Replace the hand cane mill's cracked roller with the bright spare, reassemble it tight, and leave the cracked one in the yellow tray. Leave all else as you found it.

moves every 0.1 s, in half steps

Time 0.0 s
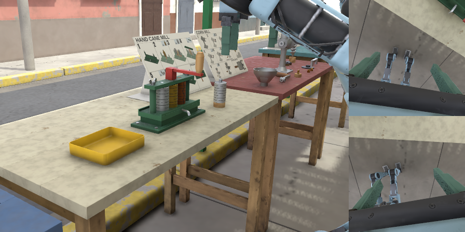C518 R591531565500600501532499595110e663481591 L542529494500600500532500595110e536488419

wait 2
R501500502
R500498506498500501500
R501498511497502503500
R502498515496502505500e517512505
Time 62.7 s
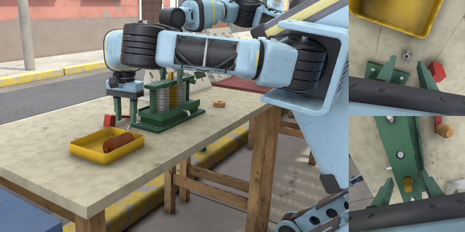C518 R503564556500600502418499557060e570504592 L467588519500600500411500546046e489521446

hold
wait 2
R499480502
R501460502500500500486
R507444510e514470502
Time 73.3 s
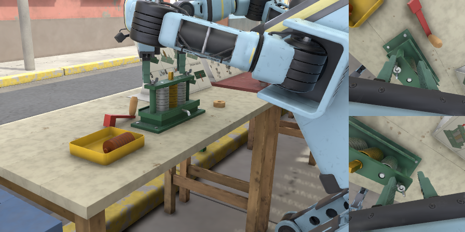C518 R512558581500600501485499599046e584498606 L482559538500600500486499599046e493509463

R496500536499474502500 L498500535500474500500
R510500530499474502500 L512500529502474501500
R529500521500474500500 L529500521502474501500
R542500514502474501500 L542500512500474500500e506486508
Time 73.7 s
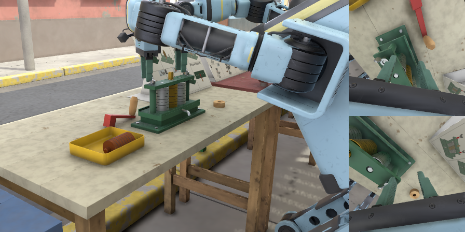C518 R513558587499600500463499593046e587500609 L482559545499600501463499593046e495509469

R540500499502472501500 L540500497500474500500
R526500481500472500500 L528500481500472500500
R511500468501474498500 L511500468500472500500
R499500460501474498500e489494488 L499500462500474500500
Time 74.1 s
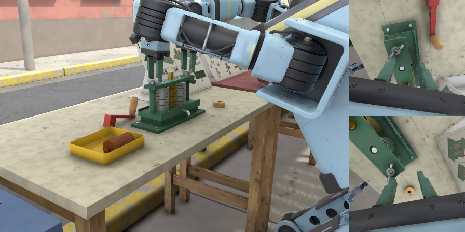C518 R519559585499600501445498583045e591500612 L489559542499600501445499583045e494506465

R478500454500472500500e470498475 L477500458500474500500
R459500455500472500500e454504464 L459500457501472498500
R455502468498474499500 L453500468499472498500
R460502488498474499500 L457500490500474500500
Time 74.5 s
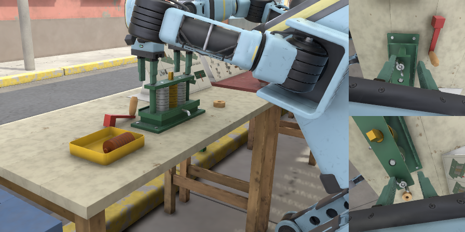C518 R513559577499600501430499572046e583501606 L483559535499600501430499572046e493507458

R468502511500474500500 L468502511499474502500
R472500523499474502500 L474500524499474502500
R488500534499474502500 L488500534500474500500
R507502540502474501500 L507502540500474500500
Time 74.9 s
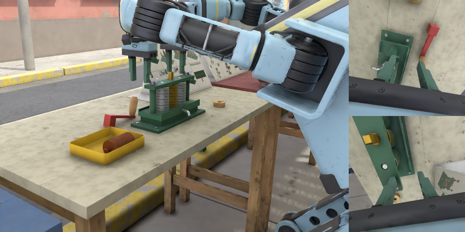C518 R507559580500600500416500554046e580504604 L476559538500600501416499554046e494507463

R519500535502474501500 L521500535500474500500
R526500526500474500500e525496522 L528500525502474501500
R532500505500472500500e527492521 L534500504502472501500
R534500483500472500500e524494517 L536500483500472500500
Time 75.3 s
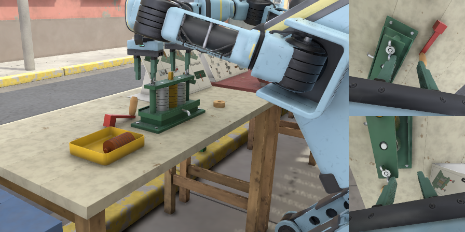C518 R511559586500600501408499538046e585503609 L481559543499600501408499538045e495506466

R526500468500474500500 L525500470500474500500
R512500460500474500500 L512500460500474500500
R498500449500474500500 L498500449501474498500e491490454
R487500444500474500500 L485500446499474498500e493490452
